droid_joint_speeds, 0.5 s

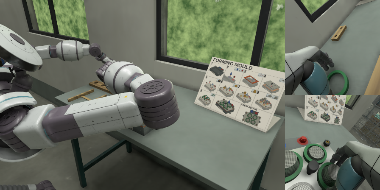R joints 148 48 -102 134 74 -108 131, 606 -186 942, 3 1 -100, 64 -77 1, 77, tips 20 8 153, 34 106 155, 9 104 154. L joints 140 64 -104 93 92 -51 7, 842 389 900, 0 -1 -100, -93 38 -1, 91, tips 21 -2 153, 34 -114 155, 9 -114 155. Torso joints 279. Base. Camera 37 -964 1511, 56 70 -44, 78 -63 -3

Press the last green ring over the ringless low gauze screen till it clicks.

[0.09, 0.00, 0.09, -0.04, 0.13, -0.06, -0.07, 0.29, 0.002, -0.010, 0.000, -0.002, 0.009, -0.001, 0.000, 0.011, 0.000, 0.01, -0.01, -0.08, 0.01, -0.01, 0.07, 0.01, 0.23, 0.000, 0.000, 0.000, 0.000, 0.000, 0.000, 0.000, 0.000, 0.000, -0.002, 0.000, 0.000, 0.000]
